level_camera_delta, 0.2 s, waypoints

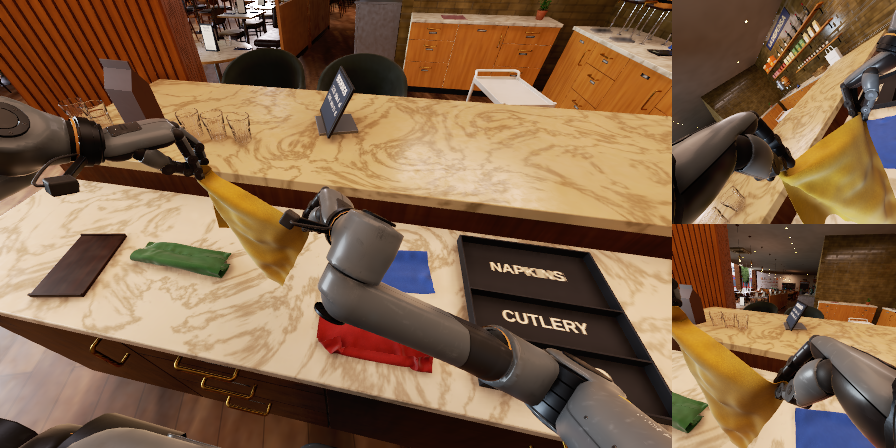R -55 371 364, -53 80 29, 24 -19 95, 0, tips 15 40 124, 24 53 125, 6 50 125, -13 48 121. L -252 283 407, 31 90 31, -66 44 -62, 0, tips 13 -49 122, 23 -45 123, 6 -57 127, -12 -44 119. Base. Head 12 46. Camera 643, 0 72 70, 100 0 0

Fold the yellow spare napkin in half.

R497498498500498486500t506531486i498482492m500490495r500500500 L488516498498492502501t508476488i499513493m500515493r500500500 B500500500
